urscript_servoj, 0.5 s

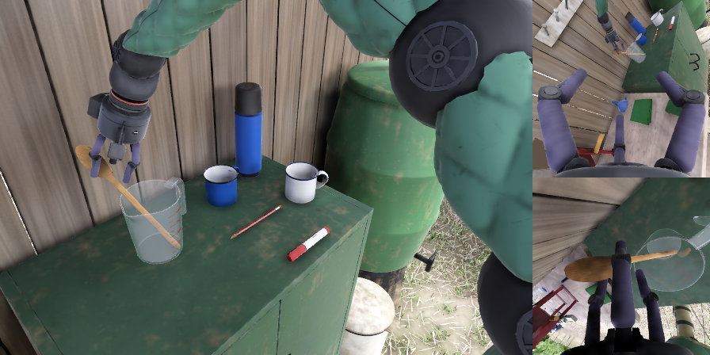R joints 47 29 10 72 3 37 -4, 522 -653 204, 38 -5 -92, -70 -66 -26, 53. L joints 8 22 23 92 60 78 23, 500 22 377, -10 -98 -16, -91 15 -37, 102. Torso joints 379. Camera 257 -32 595, -5 -83 -55, -100 4 2
servoj([0.8125, 0.5060, 0.1725, 1.2590, 0.0514, 0.6502, -0.0622]) # right
rq_move(121) # right
servoj([0.1367, 0.3878, 0.3936, 1.6022, 1.0441, 1.3653, 0.3968]) # left
rq_move(0) # left
set_torso([0.379])

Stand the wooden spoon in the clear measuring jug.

servoj([0.8120, 0.5035, 0.1746, 1.2624, 0.0512, 0.6453, -0.0628]) # right
rq_move(105) # right
